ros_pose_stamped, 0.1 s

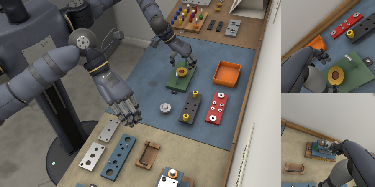R 573 37 312, 0 0 -100, 100 0 0, 96, tips 15 -12 123, 21 106 124, 4 106 125, -13 107 122, -28 104 102. L 418 473 79, 2 1 -100, -93 -38 -2, 63, tips 15 -8 124, 24 -86 125, 6 -86 125, -10 -40 66, -21 -39 60. Camera 1002 -218 915, -54 40 -74, 68 73 -10
right_pose: {position: {x: 0.5727, y: 0.0367, z: 0.3125}, orientation: {x: -0.707, y: -0.707, z: 0.000, w: 0.000}}
right_gripper: {position: 0.0960}
right_thumb: {thumb_x: 0.0149, thumb_y: -0.0120, thumb_z: 0.1231}
right_index: {index_x: 0.0211, index_y: 0.1056, index_z: 0.1242}
right_middle: {middle_x: 0.0039, middle_y: 0.1063, middle_z: 0.1253}
right_ring: {ring_x: -0.0126, ring_y: 0.1067, ring_z: 0.1216}
right_little: {little_x: -0.0282, little_y: 0.1043, little_z: 0.1022}
left_pose: {position: {x: 0.4181, y: 0.4725, z: 0.0791}, orientation: {x: -0.830, y: 0.557, z: -0.005, w: 0.009}}
left_gripper: {position: 0.0635}
left_thumb: {thumb_x: 0.0149, thumb_y: -0.0077, thumb_z: 0.1244}
left_index: {index_x: 0.0238, index_y: -0.0861, index_z: 0.1255}
left_middle: {middle_x: 0.0061, middle_y: -0.0862, middle_z: 0.1249}
left_ring: {ring_x: -0.0100, ring_y: -0.0404, ring_z: 0.0664}
left_little: {little_x: -0.0214, little_y: -0.0391, little_z: 0.0598}

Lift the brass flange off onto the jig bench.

right_pose: {position: {x: 0.5730, y: 0.0368, z: 0.3123}, orientation: {x: -0.707, y: -0.707, z: 0.000, w: 0.000}}
left_pose: {position: {x: 0.4168, y: 0.4740, z: 0.0539}, orientation: {x: -0.831, y: 0.557, z: -0.005, w: 0.009}}
left_gripper: {position: 0.0578}
left_thumb: {thumb_x: 0.0149, thumb_y: -0.0127, thumb_z: 0.1244}
left_index: {index_x: 0.0238, index_y: -0.0811, index_z: 0.1255}
left_middle: {middle_x: 0.0061, middle_y: -0.0812, middle_z: 0.1249}
left_ring: {ring_x: -0.0100, ring_y: -0.0404, ring_z: 0.0666}
left_little: {little_x: -0.0206, little_y: -0.0394, little_z: 0.0598}
